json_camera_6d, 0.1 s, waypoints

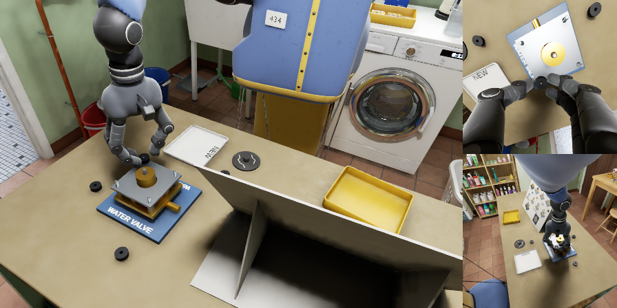R -191 -6 682, -3 75 66, -85 33 -41, 24, tips 0 -24 177, 15 23 178, -15 23 178. Camera 552, 3 -75 -66
{"arm": {"position": [-0.191, -0.006, 0.682], "rotation": [0.528, 0.572, -0.628, -0.849, 0.329, -0.414], "gripper": 0.024, "thumb": [0.000, -0.024, 0.177], "index": [0.015, 0.023, 0.178], "middle": [-0.015, 0.023, 0.178]}}

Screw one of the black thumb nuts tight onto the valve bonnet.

{"arm": {"position": [-0.192, -0.003, 0.686], "rotation": [0.527, 0.572, -0.628, -0.850, 0.329, -0.413], "gripper": 0.000, "thumb": [0.000, -0.018, 0.177], "index": [0.015, 0.015, 0.178], "middle": [-0.015, 0.015, 0.178]}}
